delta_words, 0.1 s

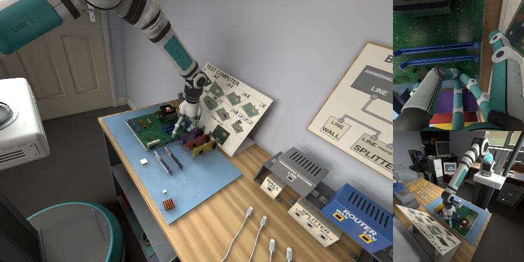R 48 539 688, 0 100 1, 93 0 -36, 5, tips 0 -11 145, 89 -29 145, 6 8 146, -7 8 145, -90 -29 145. Base. Camera 581, 11 62 77, 99 -17 0

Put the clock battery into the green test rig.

R left 1 down 9 near 1 tipaway 0 close 5t500513492i501500500m493491493r507492494l500500500 B500500500
